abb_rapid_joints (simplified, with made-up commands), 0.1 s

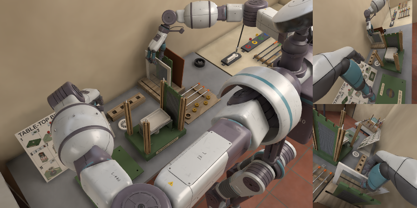R joints 84 32 -87 76 110 -59 -56, 735 -47 225, -1 -1 -100, 0 100 -1, 21, tips 21 37 153, 30 78 154, 6 79 155. L joints 56 105 -52 115 121 -53 -41, 458 519 427, 0 0 -100, -71 71 0, 119, tips 22 14 152, 30 -130 154, 6 -130 154. Torso joints 562. Base. Camera -192 769 1241, 50 -43 -75, -66 -75 0
T_ROB_R: MoveAbsJ [84.0,32.3,-87.3,75.7,109.8,-59.4,-56.4], v10, fine, tool0;
T_ROB_R: g_MoveTo 21.3;
T_ROB_R: Set_thumb [21.3,36.9,153.0];
T_ROB_R: Set_index [30.3,78.4,154.3];
T_ROB_R: Set_middle [6.0,78.8,154.5];
T_ROB_L: MoveAbsJ [55.7,104.6,-51.6,114.8,121.3,-52.7,-41.0], v10, fine, tool0;
T_ROB_L: g_MoveTo 119.0;
T_ROB_L: Set_thumb [21.5,13.6,151.9];
T_ROB_L: Set_index [29.9,-129.6,153.6];
T_ROB_L: Set_middle [5.8,-130.2,154.5];
Set_torso [561.9];
Set_base [0.0,0.0,0.0];

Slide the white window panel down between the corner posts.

T_ROB_R: g_MoveTo 14.3;
T_ROB_R: Set_thumb [21.3,41.9,153.1];
T_ROB_R: Set_index [30.3,74.4,154.3];
T_ROB_R: Set_middle [6.0,73.8,154.5];
Set_base [-0.1,0.0,0.0];
